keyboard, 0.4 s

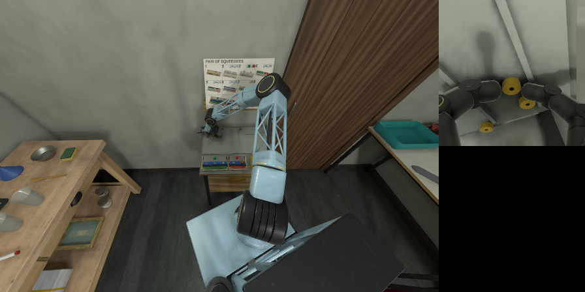R -56 919 858, -1 96 26, -92 -12 38, 24, tips 0 -25 158, 30 124 157, 0 22 160, -30 122 160. Camera 936, 0 78 63, 100 0 0

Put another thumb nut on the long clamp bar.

> x21 thumb 0 4 0 middle 0 -4 0 ring 0 -1 1
